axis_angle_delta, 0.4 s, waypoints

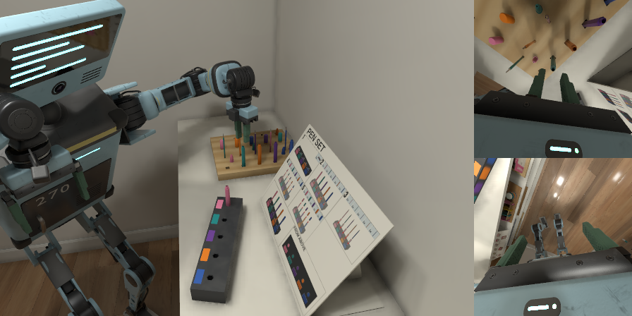R 347 -115 1065, 0 0 -100, 0 -100 0, 110. L 352 500 951, 0 0 -100, 98 -20 1, 30. Base. Camera 952 -259 1489, -54 65 -54, 79 62 -4

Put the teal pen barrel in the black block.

right position: 0.0 0.0 0.0
left position: 0.1 0.0 -5.6; rotation: -0.06 1.00 0.00 0.5
